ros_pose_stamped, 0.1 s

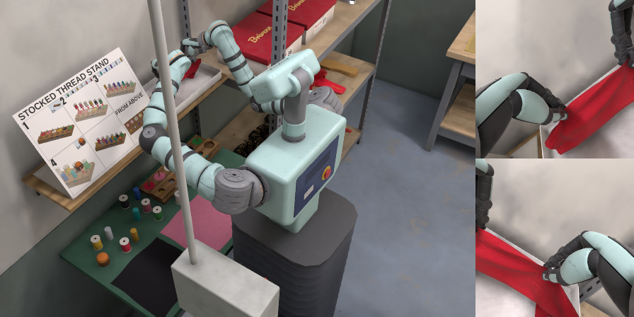R 612 -192 521, 27 28 -92, 96 -1 28, 0, tips 12 32 105, 18 43 106, 1 42 106. L 606 -69 521, 28 -21 -94, -96 -3 -28, 0, tips 14 -33 106, 18 -42 105, 4 -38 105. Base. Camera -525 885 1544, 45 -55 -71, -79 -62 -2
right_pose: {position: {x: 0.6119, y: -0.1917, z: 0.5214}, orientation: {x: -0.683, y: -0.703, z: -0.198, w: 0.002}}
right_gripper: {position: 0.0000}
right_thumb: {thumb_x: 0.0120, thumb_y: 0.0315, thumb_z: 0.1052}
right_index: {index_x: 0.0176, index_y: 0.0426, index_z: 0.1055}
right_middle: {middle_x: 0.0013, middle_y: 0.0419, middle_z: 0.1058}
left_pose: {position: {x: 0.6063, y: -0.0687, z: 0.5211}, orientation: {x: -0.694, y: 0.697, z: -0.175, w: 0.028}}
left_gripper: {position: 0.0000}
left_thumb: {thumb_x: 0.0136, thumb_y: -0.0331, thumb_z: 0.1055}
left_index: {index_x: 0.0176, index_y: -0.0421, index_z: 0.1054}
left_middle: {middle_x: 0.0038, middle_y: -0.0376, middle_z: 0.1053}
base: {forward: 0.0000, left: 0.0000, turn_left: 0.000}

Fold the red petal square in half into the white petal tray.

right_pose: {position: {x: 0.6195, y: -0.1912, z: 0.5328}, orientation: {x: -0.683, y: -0.696, z: -0.221, w: -0.016}}
right_thumb: {thumb_x: 0.0158, thumb_y: 0.0591, thumb_z: 0.0924}
right_index: {index_x: 0.0159, index_y: 0.0245, index_z: 0.0965}
right_middle: {middle_x: 0.0040, middle_y: 0.0327, middle_z: 0.1009}
left_pose: {position: {x: 0.6126, y: -0.0682, z: 0.5337}, orientation: {x: -0.692, y: 0.693, z: -0.199, w: 0.046}}
left_gripper: {position: 0.0004}
left_thumb: {thumb_x: 0.0162, thumb_y: -0.0613, thumb_z: 0.0919}
left_index: {index_x: 0.0160, index_y: -0.0247, index_z: 0.0967}
left_middle: {middle_x: 0.0041, middle_y: -0.0292, middle_z: 0.0998}
base: {forward: -0.0001, left: 0.0000, turn_left: 0.000}
